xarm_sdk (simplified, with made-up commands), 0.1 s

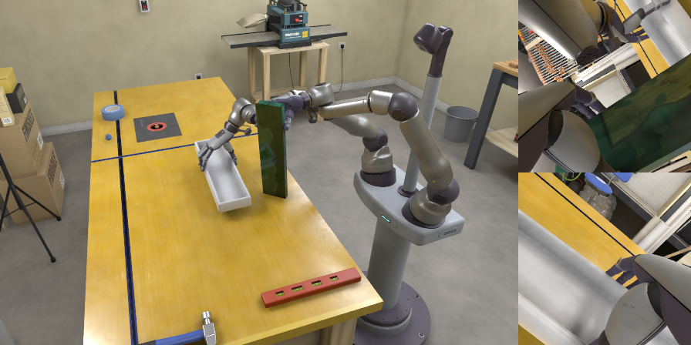R 737 -273 86, 4 2 -100, 100 6 4, 106, tips 30 -11 135, 30 126 131, 5 122 133, -18 121 130. L 585 -77 329, 71 69 -17, -70 71 -2, 93, tips 15 5 138, 27 -105 138, 6 -105 138, -17 -106 134. Camera 1076 1099 958, -29 -78 -55, -93 36 -2
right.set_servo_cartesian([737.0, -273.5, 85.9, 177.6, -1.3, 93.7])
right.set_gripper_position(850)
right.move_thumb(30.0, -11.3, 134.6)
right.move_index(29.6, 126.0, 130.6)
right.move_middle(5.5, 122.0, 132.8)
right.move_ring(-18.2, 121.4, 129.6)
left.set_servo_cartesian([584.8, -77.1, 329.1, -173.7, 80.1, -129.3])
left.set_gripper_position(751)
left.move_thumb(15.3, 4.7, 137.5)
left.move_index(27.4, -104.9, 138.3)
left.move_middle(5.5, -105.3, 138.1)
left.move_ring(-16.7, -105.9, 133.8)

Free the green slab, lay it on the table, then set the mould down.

right.set_servo_cartesian([736.9, -273.5, 89.0, 177.5, -1.7, 93.7])
right.set_gripper_position(838)
right.move_thumb(30.3, 22.8, 136.6)
right.move_index(28.3, 100.0, 137.1)
right.move_middle(3.5, 111.2, 134.8)
right.move_ring(-20.2, 118.5, 130.6)
left.set_servo_cartesian([603.7, -52.8, 323.3, -176.9, 74.3, -127.9])
left.set_gripper_position(630)
left.move_thumb(13.0, -37.4, 138.6)
left.move_index(27.5, -79.4, 139.2)
left.move_middle(5.5, -90.6, 137.8)
left.move_ring(-16.7, -97.0, 134.7)
